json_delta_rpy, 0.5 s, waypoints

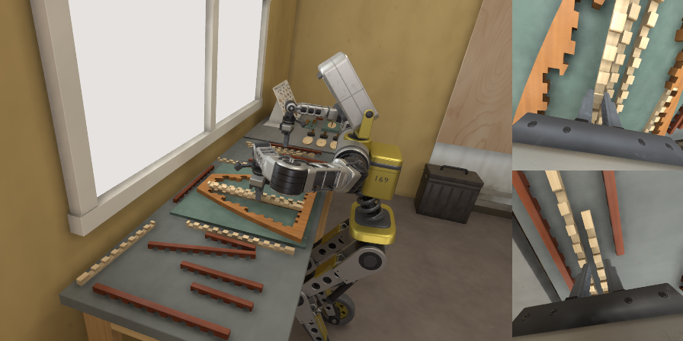R 386 -448 60, 0 0 -100, 1 100 0, 25. L 357 167 59, 3 -24 -97, -2 -97 24, 15. Base. Camera 96 1224 670, 23 -88 -42, -95 -29 8

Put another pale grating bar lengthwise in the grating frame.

{"right": {"position": {"x": 1.5, "y": 0.1, "z": -13.5}}, "left": {"position": {"x": -5.4, "y": 0.4, "z": -11.2}, "rotation": {"roll": -0.4, "pitch": 1.2, "yaw": 0.0}, "grip": 0.00}, "base": {"forward": 0.2, "left": 0.0, "turn_left": 0.0}}
